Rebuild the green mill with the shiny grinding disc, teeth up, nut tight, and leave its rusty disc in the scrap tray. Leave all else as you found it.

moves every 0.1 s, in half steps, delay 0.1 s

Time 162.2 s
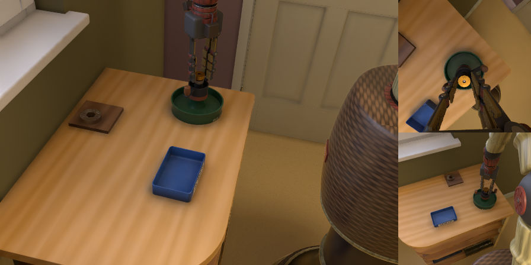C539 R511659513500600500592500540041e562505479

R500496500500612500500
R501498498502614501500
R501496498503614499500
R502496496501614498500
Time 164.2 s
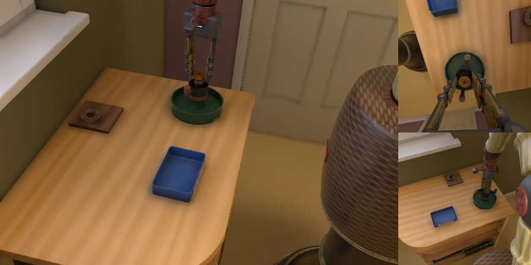C539 R510659513500600500418500557041e562505479

R503496499500614500500
R503496499500614500500
R501498498501614498500
R501498498501612498482
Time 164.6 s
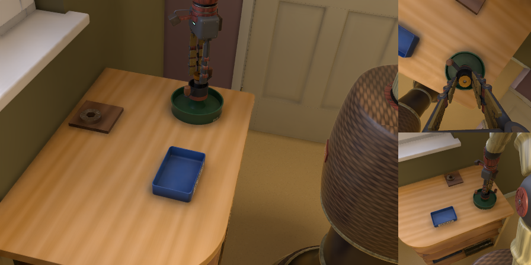C539 R510659513500600500486500599041e562505479

R501496498502590501500
R501496498502564501500
R503496499500532500500
R501496498500506500500
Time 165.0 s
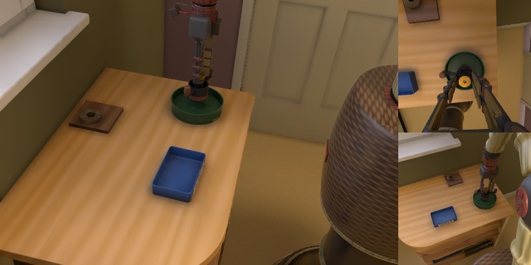C539 R510659513500600500534500594037e562505479

R501496498500474500500
R501498498500446500500
R501496498500418500500
R501496498500396500500
